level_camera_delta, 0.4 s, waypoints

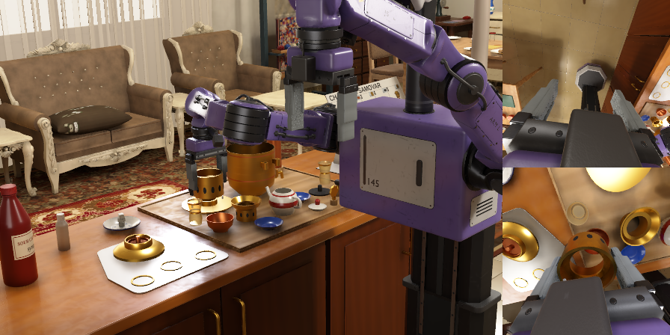R -137 604 1848, 1 100 0, 80 -1 60, 83. L 97 275 1094, 0 100 0, -68 0 74, 94. Base. Camera 1684, -1 29 96, 100 3 0

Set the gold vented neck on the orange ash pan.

R342503397500488501495 L500500500 B500500500
